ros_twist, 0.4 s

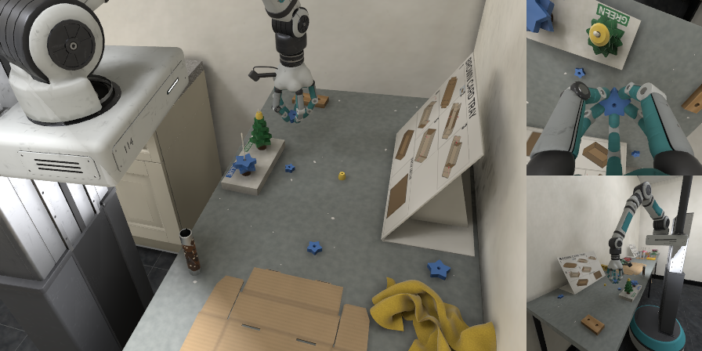R 322 485 922, 1 0 -100, 69 73 1, 31, tips 0 -24 146, 23 -7 146, 14 19 146, -14 19 146, -22 -7 146. Base. Camera 507 -533 1568, -21 74 -64, 97 21 -7

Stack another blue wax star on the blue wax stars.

twist: {linear: {x: -0.117, y: -0.159, z: 0.129}, angular: {x: 0.01, y: 0.01, z: -0.02}}
gripper: {position: 0.016}
thumb: {thumb_x: 0.000, thumb_y: 0.000, thumb_z: 0.000}
index: {index_x: 0.000, index_y: 0.000, index_z: 0.000}
middle: {middle_x: 0.000, middle_y: 0.000, middle_z: 0.000}
ring: {ring_x: 0.000, ring_y: 0.000, ring_z: 0.000}
little: {little_x: 0.000, little_y: 0.000, little_z: 0.000}
cmd_vel: {linear: {x: 0.000, y: 0.000}, angular: {z: 0.000}}
